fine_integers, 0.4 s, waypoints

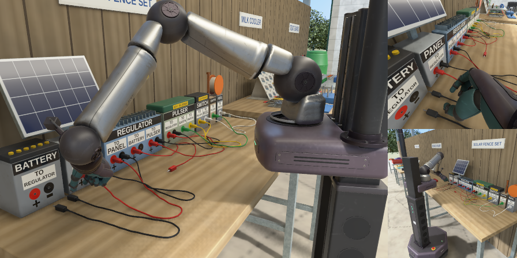R 600 152 73, 57 -13 -81, -24 -97 -1, 15, tips 15 26 124, 15 67 125, 6 44 74, -10 40 66, -21 39 60. Base. Camera 174 799 425, 18 -94 -27, -98 -19 0
59952,15157,7342,29075,-3498,9344,1478,1506,2590,12433,1517,6743,12508,645,4395,7402,-990,4038,6582,-2114,3866,5986,0,0,0

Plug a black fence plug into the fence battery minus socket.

60734,18103,6147,29090,-3189,9453,1448,1515,2609,12439,1503,6693,12498,637,4395,7413,-998,4125,6565,-2085,3861,5995,17,-7,0
